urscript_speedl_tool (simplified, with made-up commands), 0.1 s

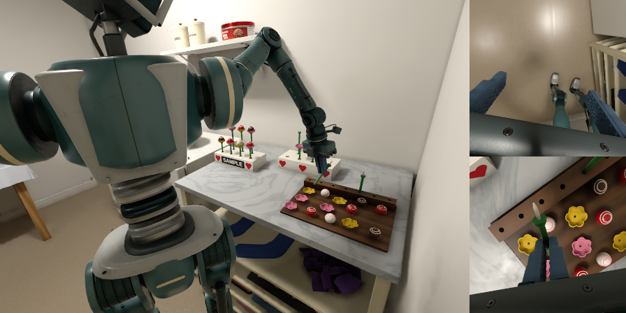R 301 384 735, 22 98 0, 49 -11 -86, 6. L -699 239 779, 0 100 0, 92 0 38, 110. Base. Camera 508, -3 38 92, 100 8 0

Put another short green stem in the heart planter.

right: speedl(in_tool([0.034, -0.267, -0.038, 0.24, 0.66, -0.27]), a=5)
right: rq_move(255)
left: speedl(in_tool([0.000, 0.000, 0.000, 0.00, 0.00, 0.00]), a=5)
left: rq_move(0)
set_base([0.000, 0.000, 0.00])
